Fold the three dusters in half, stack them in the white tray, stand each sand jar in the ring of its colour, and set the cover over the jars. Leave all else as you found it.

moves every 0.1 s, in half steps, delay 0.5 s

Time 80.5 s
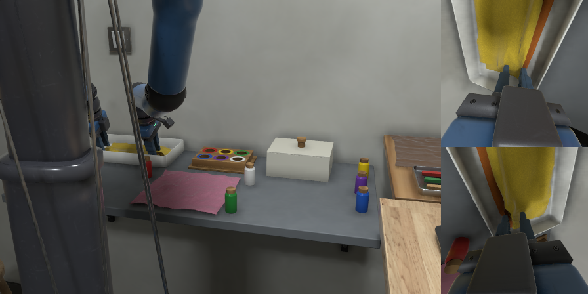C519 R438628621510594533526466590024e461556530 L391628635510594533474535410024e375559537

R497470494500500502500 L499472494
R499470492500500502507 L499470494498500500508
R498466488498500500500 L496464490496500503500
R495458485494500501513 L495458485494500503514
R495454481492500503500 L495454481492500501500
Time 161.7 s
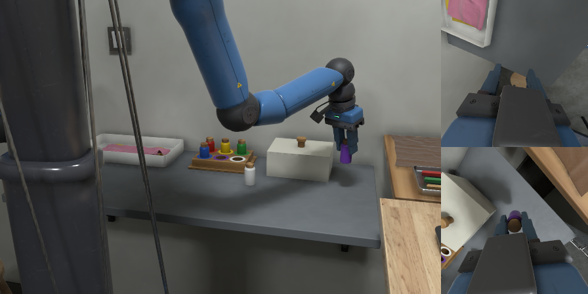C519 R580605559520597517563500422031e503562506 L367600594506598520490520403056e370567507

R417496536500484500500
R417496536502484502500
R417496536502484502500
R419496538500484500500
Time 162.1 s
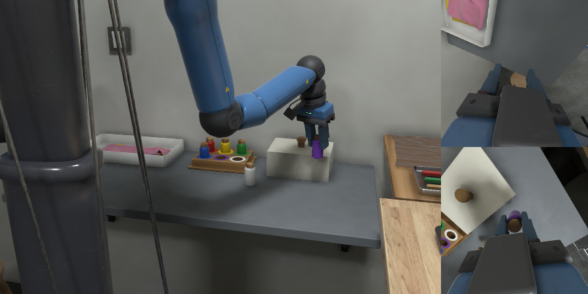C519 R562604567518597519572500430031e494564504 L367600594506598520490520403056e370567507

R420498542500484500500
R423500547500484502500
R428502553500484502500
R430502554500484500500
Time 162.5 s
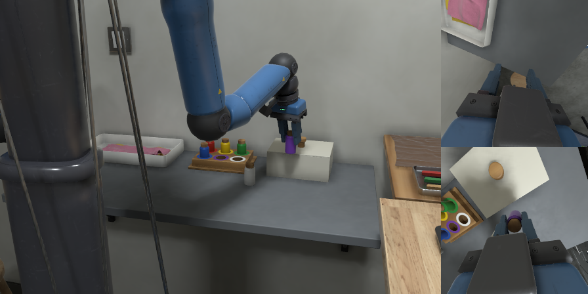C519 R544603575516597521579500439031e487566501 L366600594506598520490520403056e370567507

R428502556500484500500
R428502556500482502500
R428504555502482502500
R428504555502484500500
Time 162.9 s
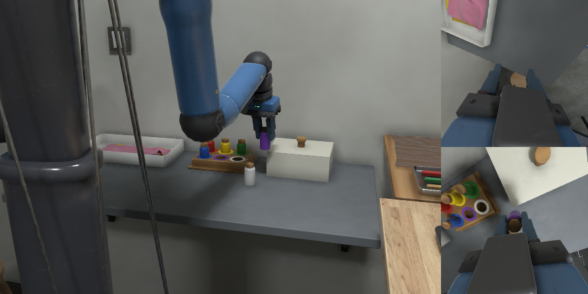C519 R526603585513597522586500449031e484566502 L367600594506598520490520403056e370567507

R432506552500484500500
R450514539500488502500
R471524523500494502500
R489530510
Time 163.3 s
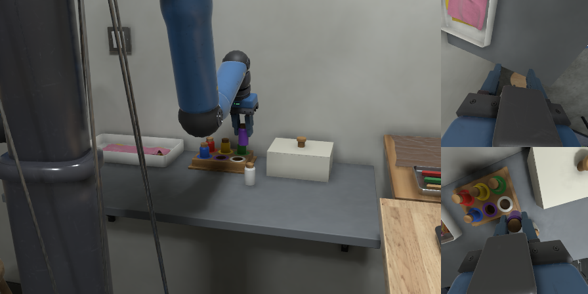C519 R510604597510597523592500461031e483565508 L367600594506598520490520403056e370567507

R498530502
R500530498
R500528498
R500524498
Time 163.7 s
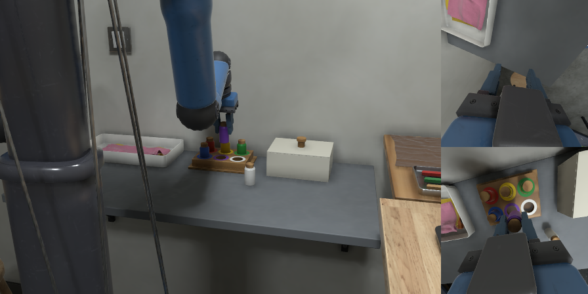C519 R496606608507597525596500471031e481563515 L366600594506598520490520403056e370567507

R500516500
R500506500
hold
hold
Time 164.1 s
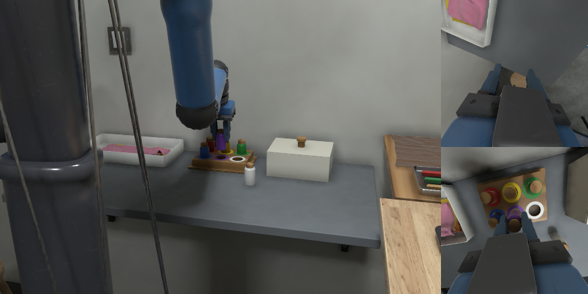C519 R494613609507597525596501472031e481563515 L367600594506598520490520403056e370567507

R500500498
R500504498500498498500
R500506498
R500506498
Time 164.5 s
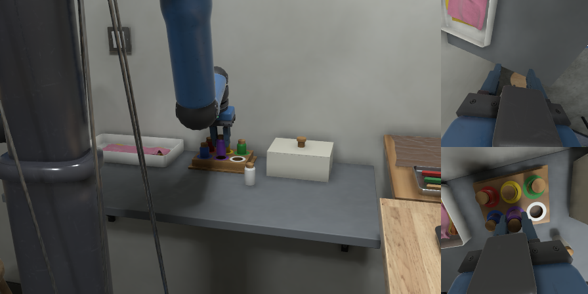C519 R494617609507597525596501472031e481563515 L366600594506598520490520403056e370567507

R500506498
R500506498
R500506498
R500508500
R500510500
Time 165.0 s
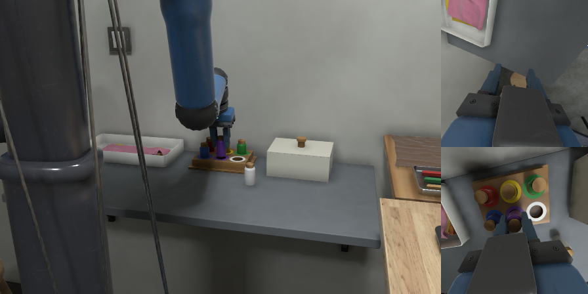C519 R494618609507597525596500473031e481563515 L366600594506598520490520403056e370567507

R500510500
R500510500
R500508500
R500508500
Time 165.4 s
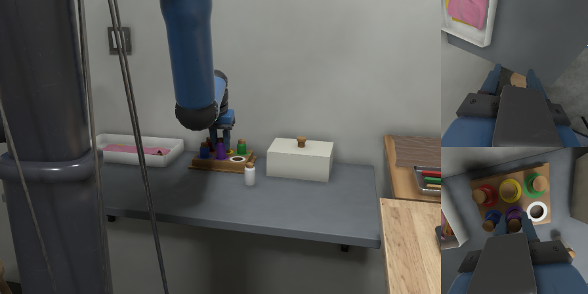C519 R494619608507597525596500473031e481563514 L367600594506598520490520403056e370567507

R500508500
R500510500
R500510500
R500510498
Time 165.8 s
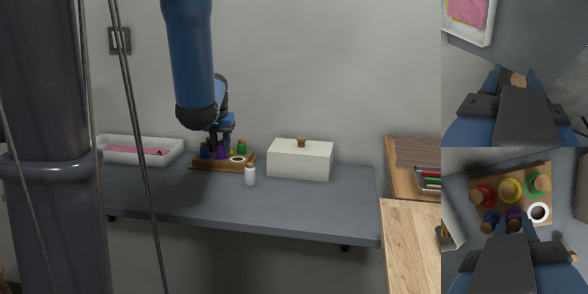C519 R494622608507597525596500473031e481563514 L366600594506598520490520403056e370567507

R500510498
R500512498
R500500500
hold
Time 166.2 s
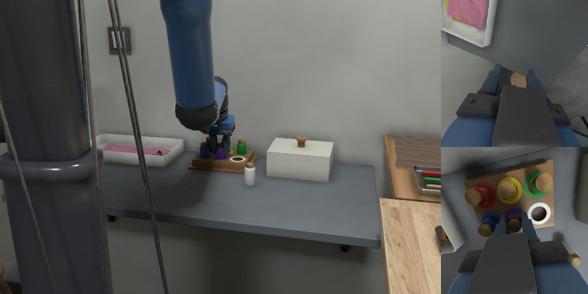C519 R494624609507597525596500473031e481563515 L366600594506598520490520403056e370567507

hold
hold
hold
hold
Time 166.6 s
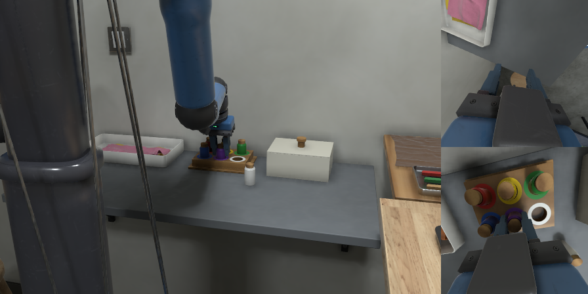C519 R494624608507596525596500473031e481563515 L366600594506598520490520403056e370567507

R500500498500500500511
hold
hold
hold
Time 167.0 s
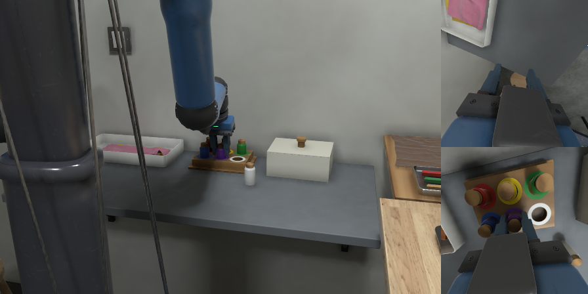C519 R494624609507597525596500473031e481563515 L366600594506598520490520403056e370567507

hold
hold
hold
hold
R500490500
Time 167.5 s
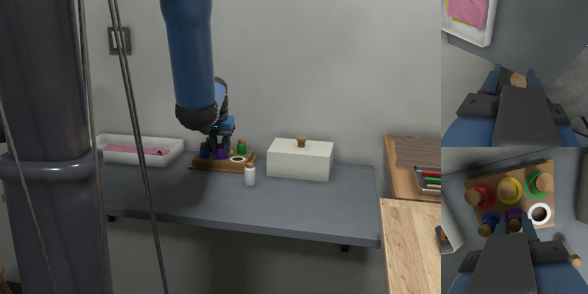C519 R494624609507597525596500473032e481563514 L366600594506598520490520403056e370567507

R500480500
R500470500
R500460500
R502456500
R505458493500500500504
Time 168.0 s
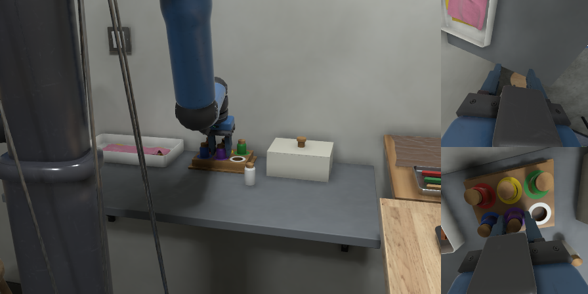C519 R494624608507597525596500473042e481563514 L366600594506598520490520403056e370567507

R521470466500502500500
R538482437500504500507
R547492419500506500500
R549496415500506500504
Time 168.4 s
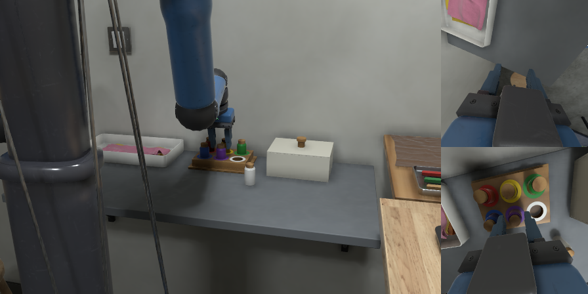C519 R494617608507597525596500473042e481563514 L366600594506598520490520403056e370567507

R550500413500506500500
R551500415500506500503
R547504419500506500500
R541506428
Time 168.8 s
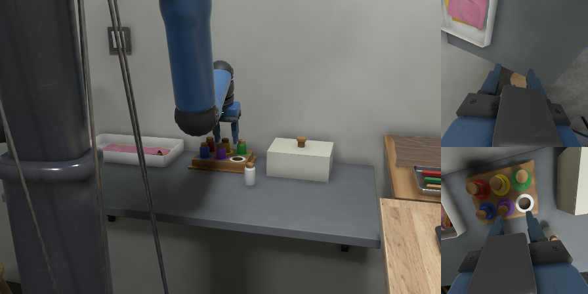C519 R500611599508596525596500471049e481565508 L366601594506598520490520403056e370567507

R525512455498502498500
R510516484498502498500
R502512498
hold
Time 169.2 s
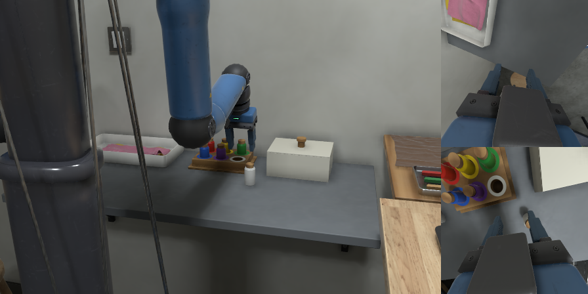C519 R511611580508596525594501467056e479567493 L367600594506598520490520403056e370567507

hold
hold
R500506500
R500514500
